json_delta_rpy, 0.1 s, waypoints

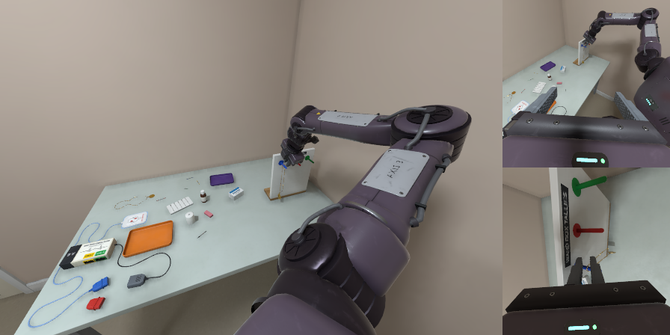R 300 -750 257, 28 -43 -86, -73 49 -48, 14. L 449 1 525, -20 -85 -49, -98 22 1, 110. Base. Camera 100 -79 655, 43 -73 -53, -86 -51 0

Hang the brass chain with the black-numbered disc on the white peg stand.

{"right": {"position": {"x": -1.8, "y": 0.6, "z": 3.5}, "rotation": {"roll": 0.4, "pitch": -0.2, "yaw": -0.5}}, "left": {"position": {"x": 0.1, "y": -0.1, "z": -0.2}, "rotation": {"roll": -0.1, "pitch": -0.1, "yaw": 0.0}}, "base": {"forward": -0.6, "left": 0.3, "turn_left": 0.0}}
